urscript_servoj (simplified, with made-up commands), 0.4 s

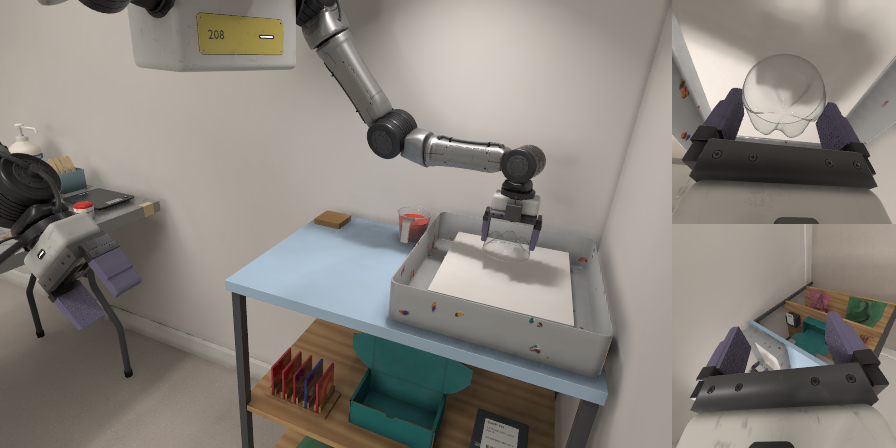R joints 25 88 -84 121 -28 -22 9, 322 -419 209, 65 22 -73, -69 -24 -68, 94. L joints 28 17 -7 66 18 -92 -75, 561 353 127, 0 -1 -100, 96 27 0, 91. Torso joints 692. Base. Camera 853 -590 518, -60 70 -38, 75 66 3
right: servoj([0.4413, 1.5442, -1.4712, 2.1190, -0.4806, -0.3923, 0.1580])
right: rq_move(0)
left: servoj([0.4832, 0.2915, -0.1156, 1.1435, 0.3189, -1.6118, -1.3148])
left: rq_move(9)
set_torso([0.692])
set_base([0.000, 0.000, 0.0000])

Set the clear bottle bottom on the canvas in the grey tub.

right: servoj([0.4416, 1.5442, -1.4712, 2.1187, -0.4793, -0.3916, 0.1569])
left: servoj([0.5046, 0.2892, -0.1214, 1.0800, 0.3104, -1.5746, -1.3198])
left: rq_move(11)
